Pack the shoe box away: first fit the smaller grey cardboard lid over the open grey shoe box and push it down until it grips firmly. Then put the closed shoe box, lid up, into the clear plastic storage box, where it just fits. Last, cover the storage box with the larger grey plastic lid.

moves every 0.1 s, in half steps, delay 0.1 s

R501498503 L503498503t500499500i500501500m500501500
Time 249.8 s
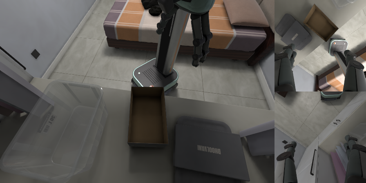C560 R375556431500600500556500417126t500425646i512574647m488574647e437525473 L524557317500600500444500583126t500575645i512426647m488426647e598509345

L493498506501490503500t500491500i500509500m500509500
L478500510505476509500t500488500i500512500m500512500
L464506512508466512500t500489500i500511500m500511500
L456510509508464510500t500492500i500511500m500511500
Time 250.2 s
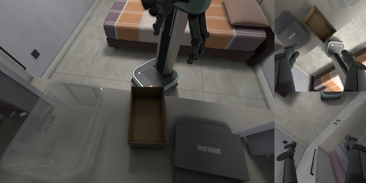C560 R375556431500600500556500417126t500425646i512574647m488574647e437525473 L521557318496600503436496577112t500565646i512436647m488436647e596512345

L448510507508466510500t500493500i500511500m500511500
L444510507510464511500t500494500i500511500m500511500
L442510506511464509500t500494500i500511500m500511500
R502498505 L440510506509464509500t500494500i500511500m500511500
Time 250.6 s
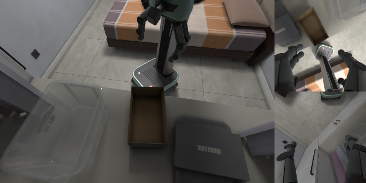C560 R374556431500600500556500417126t500425646i512574647m488574647e437525473 L509560319487599508419485557091t500557646i512449647m488449647e586527348

L438510505509464509500t500493500i500511500m500511500
L436508506510462507500t500492500i500504500m500504500
L432508504510462507500t500491500i500505500m500505500
L431508506510464507500t500491500
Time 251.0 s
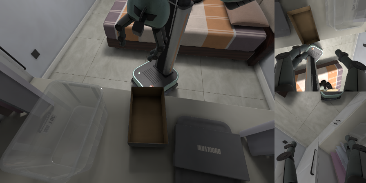C560 R375556431500600500556500417126t500425646i512574647m488574647e437525473 L496562320480597511408477532073t500549646i512458647m488458647e571537351

L431508506511464505500t500501500i500501500m500501500
L431506506511464505500t500493499i500509499m500509499
L429504505509464504500t500497500i500501500m500501500
L427504506509462504500
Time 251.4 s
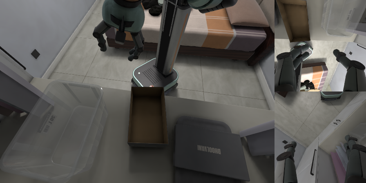C560 R374556431500600500556500417126t500425646i512574647m488574647e437525473 L481564320473595513404472506061t500542646i512464647m488464647e556542355

L429504507509464504500t500498500
L427506506511462505500
L427506506512462503500
L427504506510462502500
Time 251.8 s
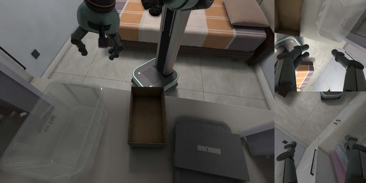C560 R374556431500600500556500417126t500425646i512574647m488574647e437525473 L465566321468594513407471478060t500539646i512462647m488462647e543543359

L445500505507472503500
L476498504
hold
hold
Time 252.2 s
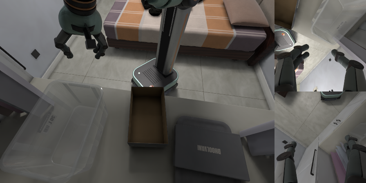C560 R374557431500600500556500417126t500425646i512574647m488574647e437525473 L456566322465593512412471462060t500539646i512462647m488462647e534542362

L504498502
hold
R501502503 L500502504
R501510503e498506499 L501508503e493508501
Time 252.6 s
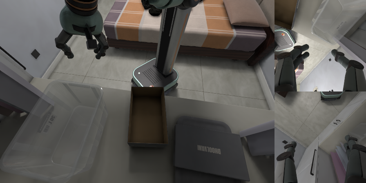C560 R375556431500600500556500417126t500425646i512574647m488574647e437525473 L456566322464593512412471463060t500539646i512462647m488462647e534542362

R503522503e498520499 L501520503e494522499
R503534503e496532498 L504532502e494534499
R502540501e498536499 L501542503e496540500
R501552503e498542499 L501552503e497544503
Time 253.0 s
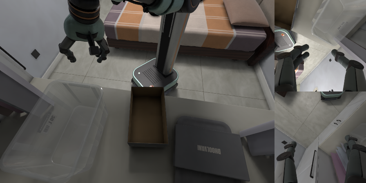C560 R375562431500600500556500417126t500425646i512574647m488574647e437530473 L456572322464593512412471463060t500539646i512462647m488462647e534547362

R501550503e500542500 L501552503e497544503
R501546503e498540499 L504544502e496542500
R501542503e498540499 L504542502e496542500
R504544502e498542499 L503544503e496544500
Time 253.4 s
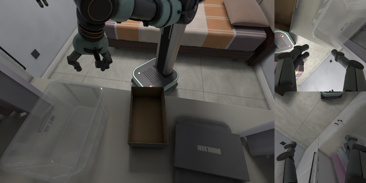C560 R374573431500600500556500417126t500425646i512574647m488574647e437539473 L456582322465593512412471463060t500539646i512462647m488462647e534556363

R504542502e498540499 L501544503e495542502
R503540503e498538499 L501538503e493540501
R501542503e498538499 L501540503e494540499
R501538503e496536498 L501536503e494540499
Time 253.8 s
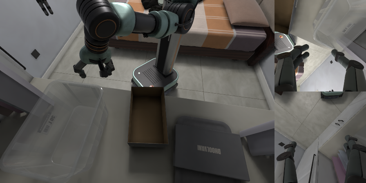C560 R375582431500600500556500417126t500425646i512574647m488574647e437549473 L456592322465593512412471463060t500539646i512462647m488462647e534566363

R501542503e498540499 L501542503e496542500
R503542503e498540499 L502542501e496542500
R503540503e498538499 L502540501e496540500
R502540501e498538499 L502540501e496540500
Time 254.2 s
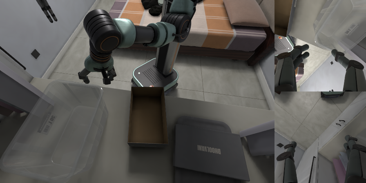C560 R374591431500600500556500417126t500425646i512574647m488574647e437558473 L456601322464593512412471463060t500539646i512462647m488462647e534575363

R502540501e496538498 L501540503e496542500
R501540503e498540499 L501540503e496542500
R503540503e498540499 L501538503e496542500
R503536503e496538498 L503534503e494540499
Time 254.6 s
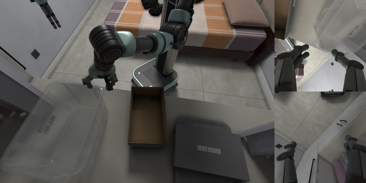C560 R374600431500600500556500417126t500425646i512574647m488574647e437566473 L456610322464593512412471463060t500539646i512462647m488462647e534584363

R502526501e496530498 L503526503e495534498
R502512501 L502512501e494518499
hold
hold
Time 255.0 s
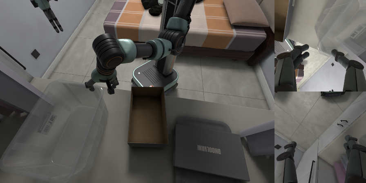C560 R374605431500600500556500417126t500425646i512574647m488574647e437573473 L456614322464593512412471463060t500539646i512462647m488462647e534591362

hold
hold
R501500503 L501500503
L503512503
L509536504
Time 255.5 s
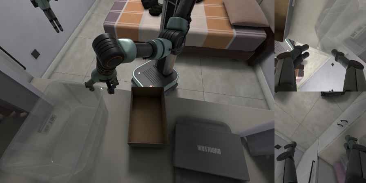C560 R375605431500600500556500417126t500425646i512574647m488574647e437573473 L456614322464593512412471463060t500539646i512462647m488462647e534590362

L508552506
L499554506
L490550507
L487546509
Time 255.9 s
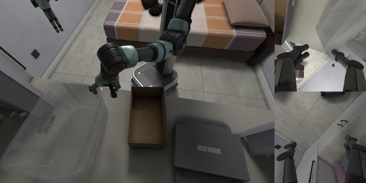C560 R375605431500600500556500417126t500425646i512574647m488574647e437573473 L457624323464593512412471463060t500539646i512462647m488462647e536594364

L492534512
L505516518
L516502518
L521498521
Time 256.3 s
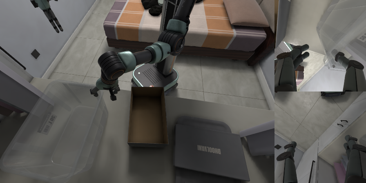C560 R374605431500600500556500417126t500425646i512574647m488574647e437573473 L455631325465593512412471463060t500539646i512462647m488462647e536596367

L522498523
L522498523
L523498526
L525498527t500496500
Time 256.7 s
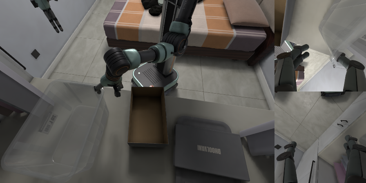C560 R374605431500600500556500417126t500425646i512574647m488574647e437573473 L459631328464593512412471462063t500542646i512462647m488462647e540599369

L526498530
L527498528t500495500
L519496520t500494500
L506492507t500493499
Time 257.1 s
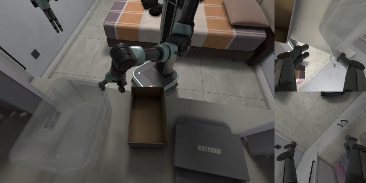C560 R375605431500600500556500417126t500425646i512574647m488574647e437573473 L463631333464593512412471462063t500542646i512462647m488462647e546602371

L498492499500500500500
Lt500495499
L500496500
hold
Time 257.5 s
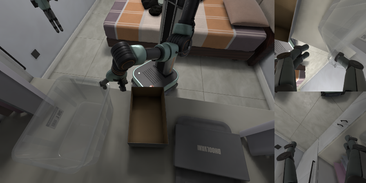C560 R375605431500600500556500417126t500425646i512574647m488574647e437573473 L464630334465593512412471462058t500537645i512462647m488462647e546602371

Lt500499500
hold
Lt500501500
L501496503
L503494503t500502500
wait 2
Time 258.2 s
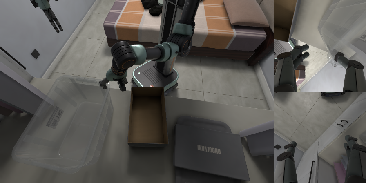C560 R375605431500600500556500417126t500425646i512574647m488574647e437573473 L464630334464593512412471462058t500538645i512462647m488462647e546602371

Lt500501501
L502494501t500496501i500504500m500504500
L508474497t500488500i500512500m500512500
L515452491t500488500i500512500m500512500
L520438489t500499500i500508500m500508500
L527440488t500493498i500502499m500502499
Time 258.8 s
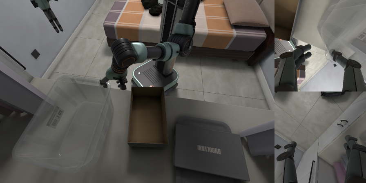C560 R374605431500600500556500417126t500425646i512574647m488574647e437573473 L465625333464593512412471462045t500532646i512470647m488470647e546601369

L550460481495506496500t500476492i500516495m500516495
L574484472491514491500t500465485i500524491m500524491
L587512469492518488500t500501501i500501501m500501501
L589530468493518486500t500513506
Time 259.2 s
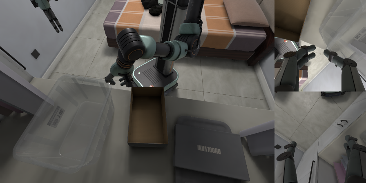C560 R375605431500600500556500417126t500425646i512574647m488574647e437573473 L474617329468594510410472467009t500511640i512485643m488485643e554597362

L585538468493516486500i500488505m500488505
L585540468493516486500
L585542468493516486500
L586542471493516486500
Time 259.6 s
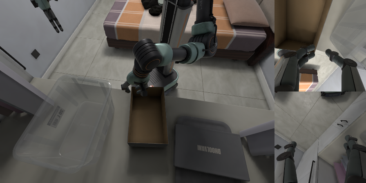C560 R375605431500600500556500417126t500425646i512574647m488574647e437573473 L492625321478597509404480479028t500523645i512478647m488478647e568593358

L586538471491516487500
L586534471491516487500
L586532471491518485500
L587532469491518485500
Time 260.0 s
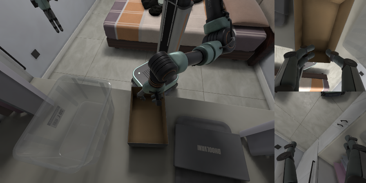C560 R375605431500600500556500417126t500425646i512574647m488574647e437573473 L510633315488599505401489492029t500524646i512477647m488477647e582588356

L587534469493516486500
L580532475493514486500
L553520485
L522506495497504497500
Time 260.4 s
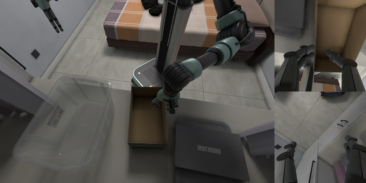C560 R375605431500600500556500417126t500425646i512574647m488574647e437573473 L527641308499600501400499504029t500524646i512477647m488477647e593581354

hold
hold
hold
hold
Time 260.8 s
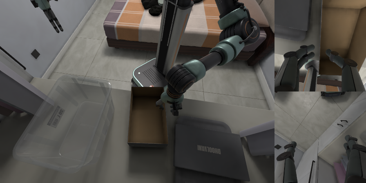C560 R375605431500600500556500417126t500425646i512574647m488574647e437573473 L530642307500600500400500506029t500524646i512477647m488477647e594579354

L500526504t500499500i500501500m500501500
L502554505t500490497i500507498m500507498
L502562505t500496500i500503500m500503500
L501550503t500492497i500506498m500506498
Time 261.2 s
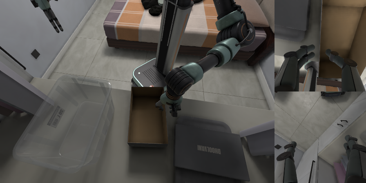C560 R375605431500600500556500417126t500425646i512574647m488574647e437573473 L530647307500600500400500506026t500522645i512479646m488479646e593583356

L499544502t500483493i500514495m500514495
L501540503t500497500i500502500m500502500
L501524503t500493498i500506499m500506499
Lt500512505i500493503m500493503
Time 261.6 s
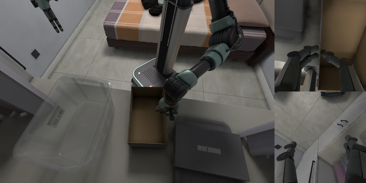C560 R375605431500600500556500417126t500425646i512574647m488574647e437573473 L530658307500600500400500506002t500508641i512489643m488489643e589590360

hold
Lt500509503
Lt500497501i500502501m500502501
Lt500495500
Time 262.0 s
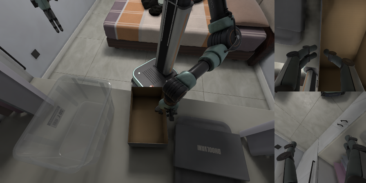C560 R375605431500600500556500417126t500425646i512574647m488574647e437573473 L530659307500600500400500506018t500518645i512483646m488483646e589590361

Lt500495500i500504500m500504500
Lt500495500i500505500m500505500
Lt500495500i500505500m500505500
Lt500495500i500505500m500505500
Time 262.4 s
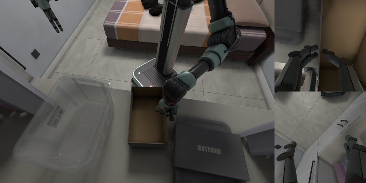C560 R375605431500600500556500417126t500425646i512574647m488574647e437573473 L530659307500600500400500506009t500513645i512487646m488487646e589590361

Lt500495500i500505500m500505500
Lt500496500i500505500m500505500
Lt500498499i500502499m500502499
Lt500492496i500506497m500506497
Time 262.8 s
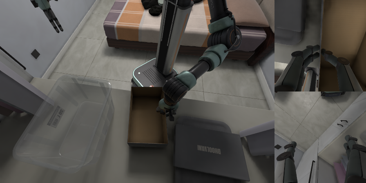C560 R375605431500600500556500417126t500425646i512574647m488574647e437573473 L530659307500600500400500506000t500508646i512492647m488492647e589590361

Lt500487493i500510495m500509495
L501498503t500485492i500511495m500511495
Li500511495m500511495
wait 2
L507496514500514500500
L510496527500528500500
L511496534500536500500
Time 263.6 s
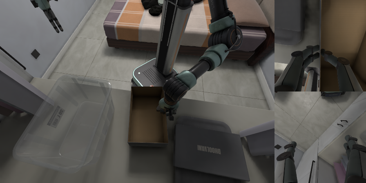C560 R375605431500600500556500417126t500425646i512574647m488574647e437573473 L531659309500600500401500512000t500507645i512492646m488493646e590590361

L509496533500536500500
L507498532500536500500
L507498532500536500500
L504498535500536500500
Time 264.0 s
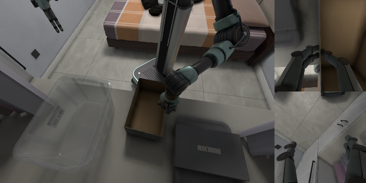C560 R375605431500600500556500417126t500425646i512574647m488574647e437573473 L533659315500600500407500536000t500507645i512492646m488493646e595588362

L503496537500536500500
L501496536500536500500
L499496535502534501500
L498498523502522501500
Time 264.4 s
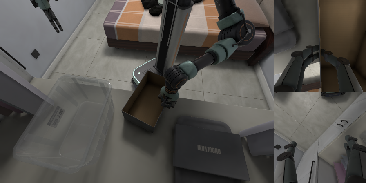C560 R375605431500600500556500417126t500425646i512574647m488574647e437573473 L533659322500600499419501559000t500507645i512492646m488493646e600586363

hold
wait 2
Lt500493497i500506498m500505498
Lt500501500i500500501m500501500
Lt500502500i500498500m500499500
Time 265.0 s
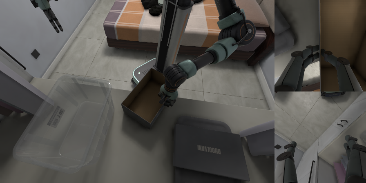C560 R375605431500600500556500417126t500425646i512574647m488574647e437573473 L533659324500600500423500564000t500508645i512491647m488493646e600586364

Lt500502500i500497500m500497500
Lt500503499i500496499m500496499
Lt500508500i500492500m500492500
Lt500509500i500492500m500491500
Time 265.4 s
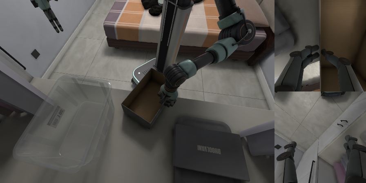C560 R375605431500600500556500417126t500425646i512574647m488574647e437573473 L533659324500600500423500564005t500511645i512488646m488490646e600586364

hold
Lt500504500
hold
hold
hold
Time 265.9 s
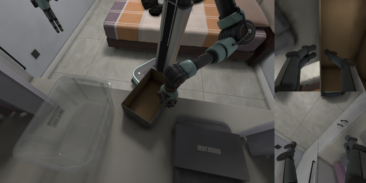C560 R375605431500600500556500417126t500425646i512574647m488574647e437573473 L533659324500600500423500564021t500520645i512481647m488482646e600586364

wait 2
L501476503
L501456503
L501446503
L504448495498498499500
